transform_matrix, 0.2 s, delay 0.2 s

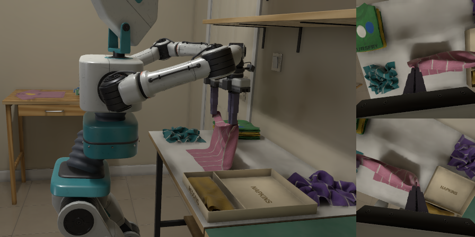R 491 -79 197, 4 0 -100, 26 -96 1, 2. L 491 141 185, 4 0 -100, -1 -100 0, 2. Base. Camera -30 -1318 513, 23 94 -23, 97 -23 5
right matrix: 0.964 0.264 0.036 0.491 0.264 -0.964 0.004 -0.079 0.036 0.005 -0.999 0.197; gripper: 0.002
left matrix: 0.999 -0.012 0.040 0.491 -0.012 -1.000 -0.002 0.141 0.040 0.002 -0.999 0.185; gripper: 0.002
base: 0.000 0.000 0.000

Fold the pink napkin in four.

right matrix: 0.851 0.525 0.014 0.483 0.525 -0.851 0.000 -0.090 0.012 0.007 -1.000 0.206; gripper: 0.000
left matrix: 1.000 -0.012 0.016 0.485 -0.012 -1.000 -0.006 0.128 0.016 0.005 -1.000 0.192; gripper: 0.000
